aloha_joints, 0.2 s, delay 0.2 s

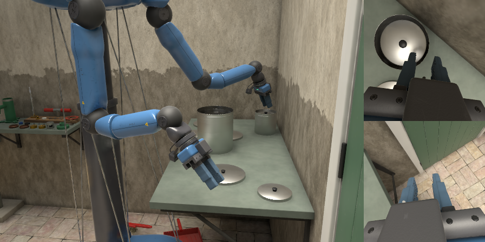R joints 5 -8 113 0 -63 0, 529 -253 171, 67 -6 -74, -8 -100 0, 30. L joints 52 28 76 2 -80 -5, 456 691 180, 26 29 -92, 73 -68 0, 30. Torso joints 769. Base. Camera 829 -1001 584, -45 85 -28, 88 47 -3
[0.914, 0.484, 1.319, 0.033, -1.401, -0.092, 0.32, 0.082, -0.142, 1.979, -0.003, -1.104, 0.002, 0.32, 0.769, 0.000, 0.000, 0.000]

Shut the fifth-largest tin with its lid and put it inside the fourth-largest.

[0.775, 0.336, 1.530, 0.052, -1.469, -0.126, 0.32, 0.082, -0.142, 1.980, -0.002, -1.104, 0.001, 0.32, 0.769, 0.000, 0.000, 0.000]
